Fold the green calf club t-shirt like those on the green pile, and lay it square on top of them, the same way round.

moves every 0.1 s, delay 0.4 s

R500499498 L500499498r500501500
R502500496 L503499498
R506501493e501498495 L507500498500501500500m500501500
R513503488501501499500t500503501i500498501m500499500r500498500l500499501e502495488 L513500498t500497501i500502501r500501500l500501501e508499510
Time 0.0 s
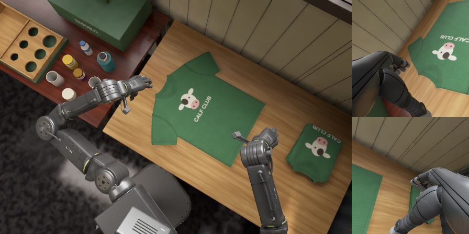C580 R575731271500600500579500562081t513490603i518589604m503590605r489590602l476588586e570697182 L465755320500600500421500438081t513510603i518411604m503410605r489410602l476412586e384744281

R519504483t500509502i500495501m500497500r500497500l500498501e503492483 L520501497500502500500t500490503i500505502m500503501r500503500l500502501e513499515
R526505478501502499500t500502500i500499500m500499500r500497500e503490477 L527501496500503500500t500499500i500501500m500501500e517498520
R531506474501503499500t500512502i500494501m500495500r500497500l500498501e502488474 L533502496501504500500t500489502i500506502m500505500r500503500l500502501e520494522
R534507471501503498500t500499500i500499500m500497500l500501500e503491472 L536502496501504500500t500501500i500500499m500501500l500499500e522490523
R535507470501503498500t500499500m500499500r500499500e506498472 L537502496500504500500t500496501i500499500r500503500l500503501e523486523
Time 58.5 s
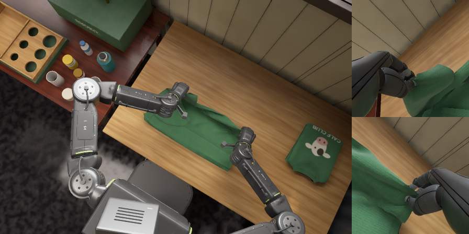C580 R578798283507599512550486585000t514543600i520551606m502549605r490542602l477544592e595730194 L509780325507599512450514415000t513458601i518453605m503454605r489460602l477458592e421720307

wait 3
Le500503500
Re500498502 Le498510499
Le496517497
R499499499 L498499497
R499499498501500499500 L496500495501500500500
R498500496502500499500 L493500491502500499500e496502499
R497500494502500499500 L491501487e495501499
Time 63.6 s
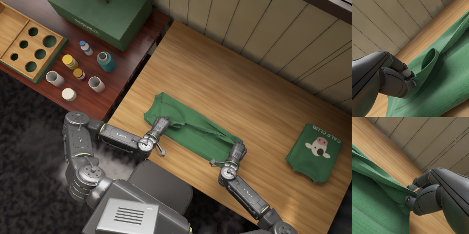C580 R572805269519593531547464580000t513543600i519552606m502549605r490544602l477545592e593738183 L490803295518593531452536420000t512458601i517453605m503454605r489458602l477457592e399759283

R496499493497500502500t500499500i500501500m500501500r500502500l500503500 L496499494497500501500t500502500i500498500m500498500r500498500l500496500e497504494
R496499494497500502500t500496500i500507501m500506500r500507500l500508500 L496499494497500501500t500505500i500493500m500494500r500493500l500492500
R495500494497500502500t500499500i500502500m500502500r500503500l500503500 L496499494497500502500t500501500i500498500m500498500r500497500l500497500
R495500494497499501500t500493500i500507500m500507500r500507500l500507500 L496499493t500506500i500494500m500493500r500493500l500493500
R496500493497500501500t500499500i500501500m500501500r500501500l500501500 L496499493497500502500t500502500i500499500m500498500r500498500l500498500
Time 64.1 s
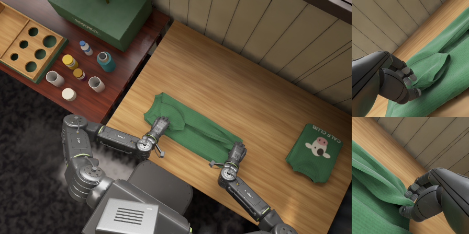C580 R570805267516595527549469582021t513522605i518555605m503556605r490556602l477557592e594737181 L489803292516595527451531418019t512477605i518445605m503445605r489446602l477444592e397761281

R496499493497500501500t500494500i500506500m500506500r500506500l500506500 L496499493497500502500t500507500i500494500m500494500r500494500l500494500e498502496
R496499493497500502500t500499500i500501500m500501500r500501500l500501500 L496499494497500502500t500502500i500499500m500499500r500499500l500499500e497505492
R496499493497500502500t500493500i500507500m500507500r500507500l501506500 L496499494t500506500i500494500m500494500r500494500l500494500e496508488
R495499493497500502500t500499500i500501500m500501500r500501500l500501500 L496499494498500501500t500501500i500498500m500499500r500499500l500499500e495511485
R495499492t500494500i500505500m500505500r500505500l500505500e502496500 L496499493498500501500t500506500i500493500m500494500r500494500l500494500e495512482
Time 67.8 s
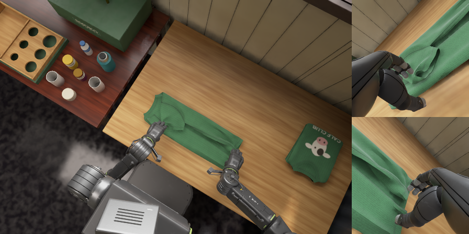C580 R563797255505600507551491586049t512509605i518570605m503570605r490571602l476573592e596729177 L484796282505600507449509414050t513492605i518430606m503429605r489429602l476428592e416786217

L563471490505524486500e514504553
L569467483505528485500e516501563
L570465476506532486500e518495572
L566467470506534488500e519487579
L558473466505535491500e519478584
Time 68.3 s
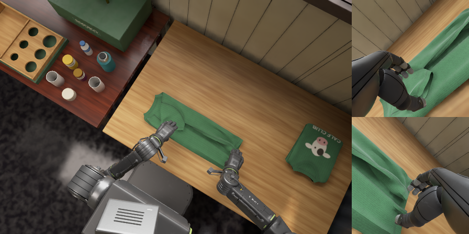C580 R563797255505600507551491586049t512509605i518570605m503570605r490571602l476573592e596729177 L501789281519598511435520427050t513492605i518430606m503429605r489429602l476428592e419788230

L547482467505535496500e518468586
L534492472504533501500e516457586
L522502483503529507500e514447583
L510509496502523511500e510438578
L500513512502516514500e506432570
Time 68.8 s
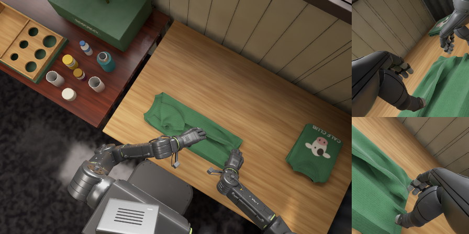C580 R563797255505600507551491586049t512509605i518570605m503570605r490571602l476573592e596729177 L531777269536593505412536470050t513492605i518430606m503429605r489429602l476428592e428782262

L491514527501510516500e501428561
L485511539501504516500e496427551
L481506548500498515500e493428541
L479501553500494513500e490432532
L479496554499491511500e489439523
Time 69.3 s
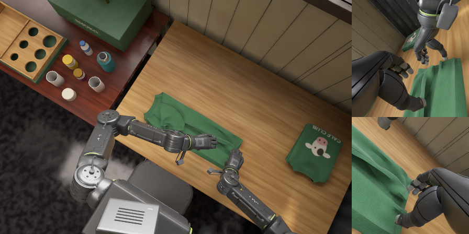C580 R563797255505600507551491586049t512509605i518570605m503570605r490571602l476573592e596729177 L534781269523597501403523496050t513492605i518430606m503429605r489429602l476428592e432759293

L480492551499490509500e489448516
L482490544499490507500e490456511
L485490535499491505500e492466507
L489492524499493503500e494477504
L493495514e497487502
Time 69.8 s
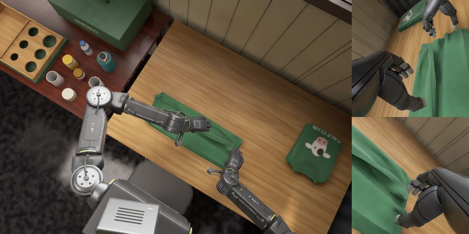C580 R563797255505600507551491586049t512509605i518570605m503570605r490571602l476573592e596729177 L525781291504600501401504488050t513492605i518430606m503429605r489429602l476428592e427732306

hold
hold
hold
hold
R499498499500498500500 L501499498501501500500
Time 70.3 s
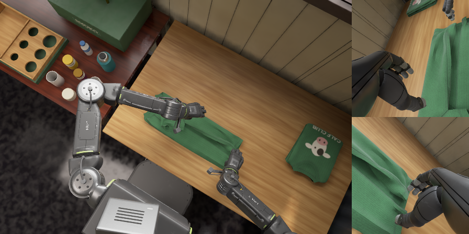C580 R563797255505600507551491586049t512509605i518570605m503570605r490571602l476573592e596729177 L521779300500600499402500480050t513492605i518430606m503429605r489429602l476428592e425722307

R499497498500495500500 L503499498501502500500t500499500m500501500r500501500
R500495497499492500500 L507500497500504500500
R501494496499489500500r500499500l500499500 L510500495500505500500
R501493495499485500500t500505500i500497500m500498500 L513500494500506500500i500501500
R501493494499483500500t500501500i500499500m500499500 L516500493500507500500i500500499r500501500l501501500
R501493494498482501500t500505500i500497500m500498500 L517500492500507500500t500495500i500502500m500502500
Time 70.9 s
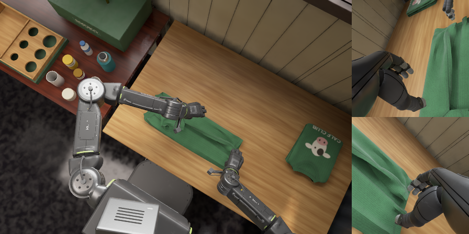C580 R563796254504600507547491588049t512509605i518570605m503570605r490571602l476573592e597728176 L522779299500600500402500482049t513491605i518430606m503430605r489429602l476428592e426722308

R502493494498482501500t500499500i500499500m500499500r500499500l500499500 L519500491500508500500t500499500m500501500
R502493495498482501500i500500499 L519501490500508499500t500496499i500503500m500502499
R501493495498481500500t500499500i500501500r500499500 L520501490500508499500t500500499i500501500m500501500r500501500l500501499
R500494495498481500500 L520501489500507499500t500501500
R500495495498481500500i500499501r500499500l500499500 L520502489500507500500t500501500r500501500
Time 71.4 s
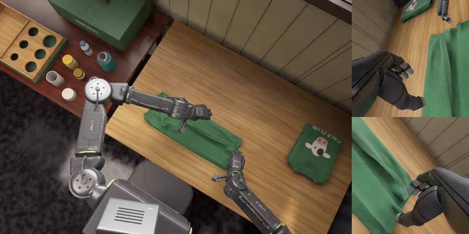C580 R564793252502600505523494597044t512512605i518568605m503569605r490569602l477571592e597724169 L530779296499600500400499493045t513489605i518431605m503431605r489430603l477429592e433723308

R500496496498482501500i500499500m500499500 L521502488500508500500
R500496496498482501500r500499500 L522502487500508500500t500499500r500501500l500501500
R499496497498482501500t500505499i500498499m500498499r500499500 L522502487500508499500i500501500m500501500e525499495
R499497497498481500500t500501500i500499500m500499500r500499500e501490502 L522502487501507499500i500501500r500502500e525500494
R498498497499481500500t500504499i500497500m500498500r500499500l500499500 L522502486501507499500t500495500i500503500m500502500
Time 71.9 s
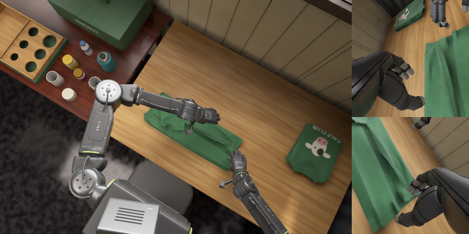C580 R565792250501600503498497600045t512511605i518568606m503568605r490568602l477570592e597720164 L538780292499600500400499503044t513489604i518432605m503432605r489431603l477430591e442724307

R498498498499481500500t500499500i500500501m500501500r500499500 L522503485500507500500t500500501i500501500m500501500l500501500
R498499498500481500500m500499500r500499500 L523504485500508500500t499500500i500501500
R498499498500481500500t500499500i501500500r500499500l500499500 L524505484500508499500t500501500m500501500r500501500l500501500
R498500498500481500500i500499499r500499500 L525507484500508499500
R497500498500482500500r500499500 L526509483500508499500t500499500l500501500
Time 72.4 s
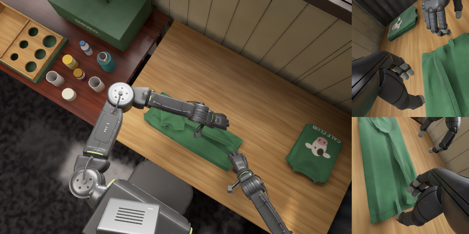C580 R565791249500600500472500596039t513514604i518565605m503566605r490567602l476569592e597716163 L548782287500600500401500514039t513486604i518434605m503434605r489433603l477431591e453724304

R497501498500482500500t500501500m500499500r500499500l500499500 L527511482500507500500i500501500m500501500
R498501498500481500500m501500500r500499500 L527512482501507500500r500501500l500502500
R498502498500481500500t500505500i500498500m500499500r500499500 L528513481501507499500t500495500i500503500m500502500
R498503498500481500500t500501500i500499500m500499500r500499500 L529514481500508499500t500499500i500501500m500501500r500502500
R497503499500483500500t500505500i500497501m500498500r500499500l500499500 L527513481500507499500i500501500
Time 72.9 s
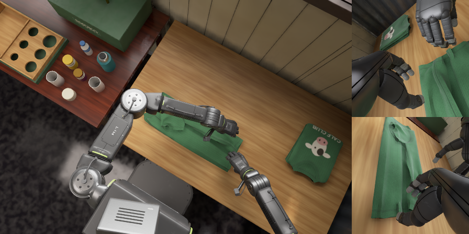C580 R564791248500600500447500585039t512513604i518565605m503566605r490566602l476568592e597715165 L559785281499600500403500525039t513486604i518434605m503435605r489434603l477432591e464728299

R498503499500484500500t500499500i500500501m500499500 L525512483500506499500
R498502499500487500500 L519509486501505499500
R498502499500491500500 L514507490
R498501499500495499500 L508503494500502499500e512500489
Le507499494
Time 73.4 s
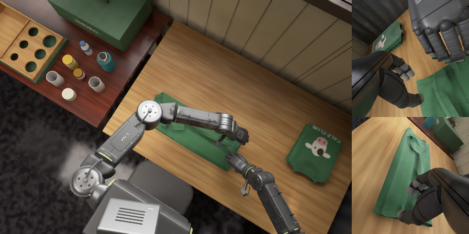C580 R564792248500600500426500567034t513517604i518563606m504564605r490565602l476566592e598716169 L572791273499600499407500536036t513485604i518436605m503436605r489436603l477434591e477733289

hold
hold
hold
hold
hold
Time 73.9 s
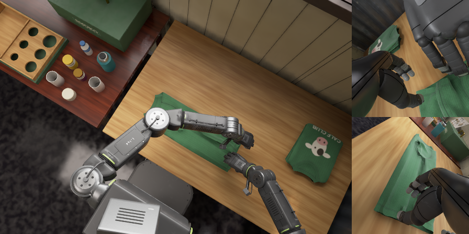C580 R564793247500600500422500562036t512515604i518564606m504564605r490565602l476566592e598716170 L575793271500600499408500538036t513485604i518436605m503436605r489436603l477434591e482734284

hold
R498499500 L497499500
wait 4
R499502499 L499501499501500500500
R499504499501500501500 L500504499501500501500
R499508498501500502500 L500508499501500502500
R500511498501500502500 L500511499501500502500
R500514498501500502500e500505505 L501514499502500502500
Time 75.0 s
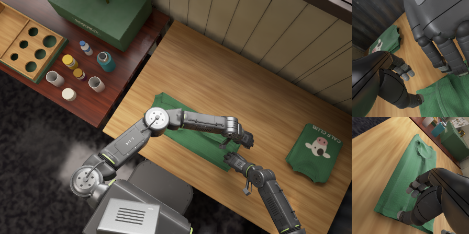C580 R564793248500600500422500562036t512515604i518564606m504564605r490565602l476566592e598716170 L575793271500600500408500538036t513485604i518436605m503436605r489436603l477434591e482734285

R500516498502500503500e500506503 L501516498502500502500
R500517498502500503500e500506504 L501517499502500503500
R500518498502500503500 L500517499502500503500
R500518498502500502500 L499518499502500503500
R499518499 L499518499
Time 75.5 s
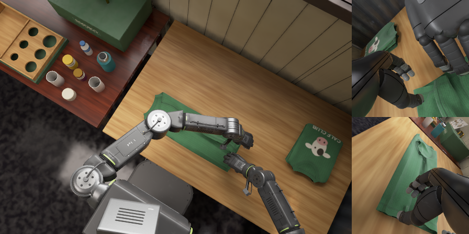C580 R564798247497600502422497562036t512515604i518564606m504564605r490565602l476566592e598718171 L576798271497600502408497538036t513485604i518436605m503436605r489436603l477434591e484736281

R499517499501500501500 L498516499
R499515500501500501500 L498514499501500501500
R499511500 L498511499
R499508499 L499508499
R499505499 L499505499
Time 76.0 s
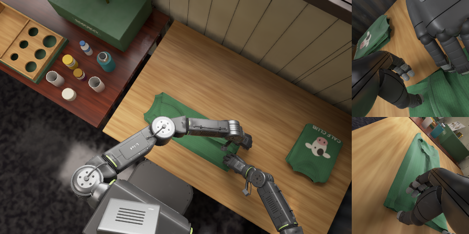C580 R564805247494600504422493562036t512515604i518564606m504564605r490565602l476566592e597722173 L576805271493600503408492538036t513485604i518436605m503436605r489436603l477434591e487739276

Ri500500499
L498502500
hold
Rt501499501 Li501499500
hold
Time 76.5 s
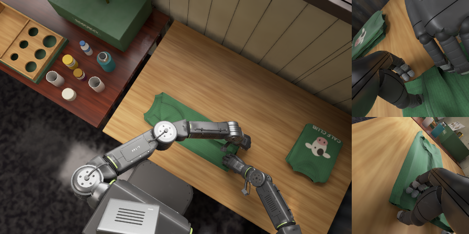C580 R564809247493600505422492562036t512515604i518564606m504564605r490565602l476566592e597724173 L576809271493600504408492538036t512485604i517437605m503436605r489436603l477434591e489741273

R498503500t500500501r500496500l501496500 Lt501497500i500501500m500501500r500505500l500505500
Rt501508499i500497500m500498500r500494500l501494500 L497502500t501490499i500505500m500503500r500506500l500506500
R497504500t501517496i500492499m500495499 L496502501t502481496i500509499m500505499
R496504501t503529491i500485497m500492498 L495502502t503471490i500516496m500509497r500503500l500503500
Rt503529490i499485497m500492498r500498500l500498500 Lt504469487i500519495m500511497r500504500l500504500
R497502501t503522490i499485496m500491498r500496500l500496500 L496500501t502481492i500512496r500505500l500505500
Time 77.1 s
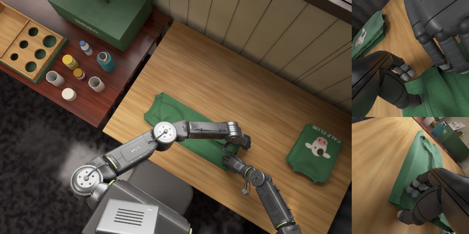C580 R564808247493600504422492562035t513516604i518564605m504564605r490561602l477563592e597724174 L576809270493600504408492538034t512484604i517437605m503437605r489440603l477438591e489741273

R498501500t502513494i500488497m500492499r500495500l500495500 L496499500t501490497i499510498r500505500l500505500
R498501500t501509497i500490498m500494500r500495500l500495500 L495500500t500495499i499508498m500503500r500505499l500505500
R497501501m500494500r500495500l500496500 L495500501t500496499i499508498l500504500
Rt501506498i499491498r500496500l500496499 L495500502t500499500i500507498m501503500r500504500l500504500
R497502501r500496500l500496500 L495500502
